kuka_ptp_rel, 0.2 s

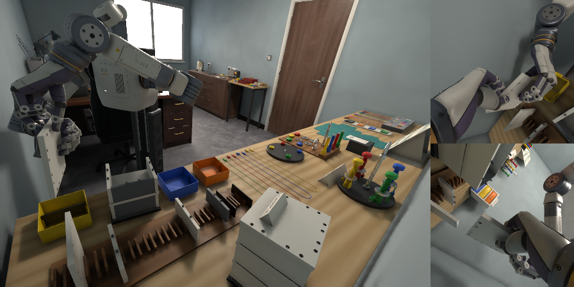R joints 60 -4 -55 64 108 -30 -153, 649 264 1055, 75 66 4, -66 75 -7, 5, tips 15 35 125, 22 55 126, 4 55 126, -12 68 122, -28 71 109. L joints 92 47 -64 76 91 -78 -29, 661 280 1126, 17 13 -98, -59 81 0, 5, tips 16 -37 125, 21 -58 126, 4 -56 125, -10 -40 66, -21 -39 59. Torso joints 660. Base. Camera 956 738 1314, -87 -21 -44, -27 96 8

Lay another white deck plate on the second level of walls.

R: GRIP(0.0)
R: SET_thumb({thumb_x -2.9, thumb_y -12.6, thumb_z 5.5})
R: SET_index({index_x -0.1, index_y 6.7, index_z 1.4})
L: GRIP(0.0)
L: SET_thumb({thumb_x -0.5, thumb_y 6.1, thumb_z 2.2})
L: SET_index({index_x 0.2, index_y -3.0, index_z 1.2})
L: SET_middle({middle_x -0.3, middle_y -3.5, middle_z 2.2})
